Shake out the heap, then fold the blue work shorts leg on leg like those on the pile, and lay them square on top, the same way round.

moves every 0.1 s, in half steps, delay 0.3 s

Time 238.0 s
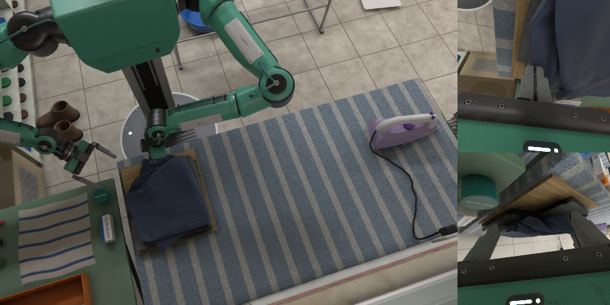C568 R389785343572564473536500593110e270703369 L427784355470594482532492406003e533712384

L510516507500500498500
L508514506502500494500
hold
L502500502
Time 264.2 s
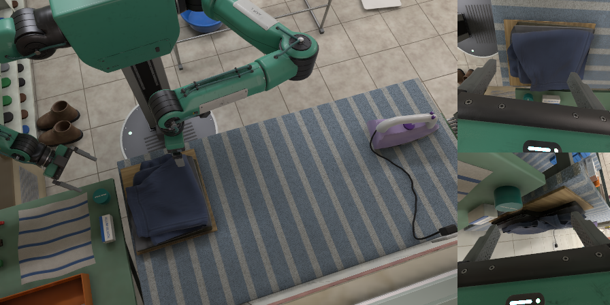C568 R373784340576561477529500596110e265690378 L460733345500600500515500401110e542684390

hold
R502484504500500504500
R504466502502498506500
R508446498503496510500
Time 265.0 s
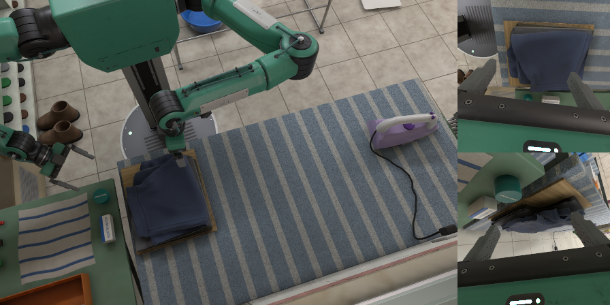C568 R375772339571568480527500596110e269676373 L460733345500600500515500401110e542684390

R510426495503496514500
R510426497503496514500
R510430495503496514500
R510442497501498510500
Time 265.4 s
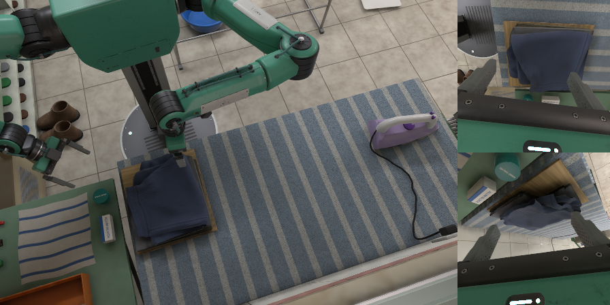C568 R377756337563576484524500597110e283647366 L460733345500600500515500401110e542684390

R508458498502498508500
R500476500
hold
hold
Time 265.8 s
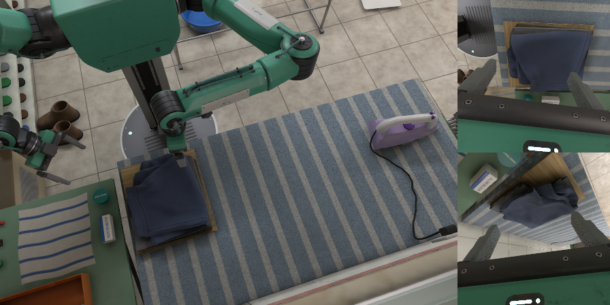C568 R379745336557581487522500597110e306621368 L461733345500600500515500401110e542684390

hold
hold
hold
R504498502
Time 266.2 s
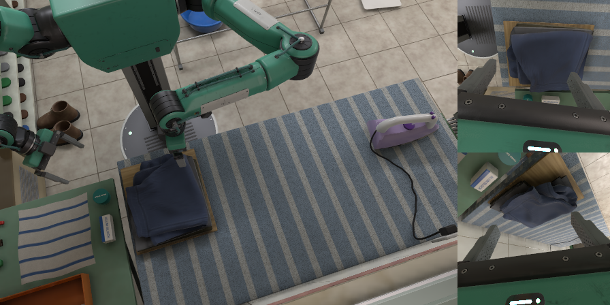C568 R378745336557581487522500597110e309619368 L460733345500600500515500401110e542684390

hold
hold
hold
hold
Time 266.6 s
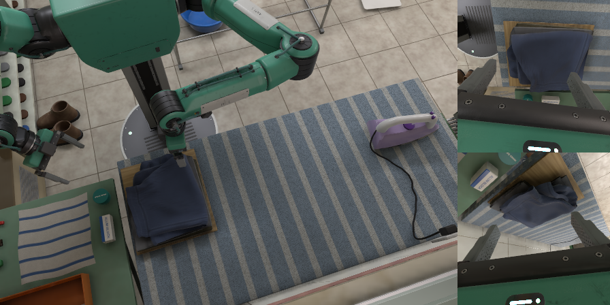C568 R379745336557581487522500597110e309619368 L460733345500600500515500401110e542684390

hold
hold
hold
hold
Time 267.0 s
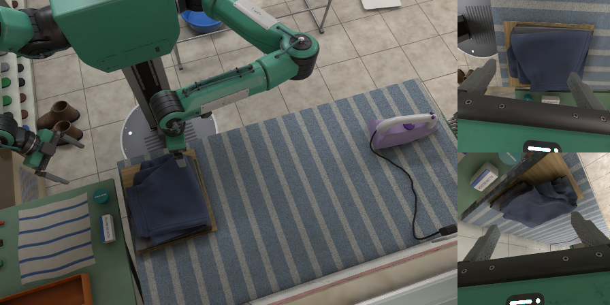C568 R378745336557581487522500597110e309619368 L460733345500600500515500401110e542684390

hold
hold
hold
hold
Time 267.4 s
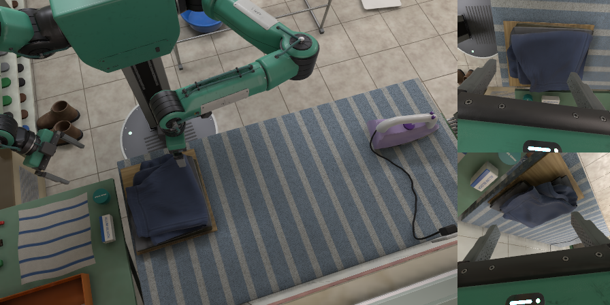C568 R379745336557581487522500597110e309619368 L460733345500600500515500401110e542684390

done
